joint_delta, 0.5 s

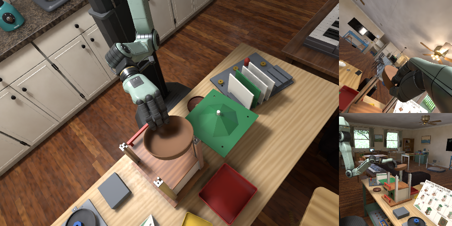R joints 60 4 125 41 -63 -36, 485 -387 361, 56 -29 -77, 74 -25 63, 0, tips 21 44 148, 30 63 151, 5 61 148, -17 65 146. Torso joints 699. Base. Camera 770 -559 915, -43 31 -85, 78 60 -18

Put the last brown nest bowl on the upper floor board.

R626592266683304260500t500521492i497484493m500498499r501495498 B500500500
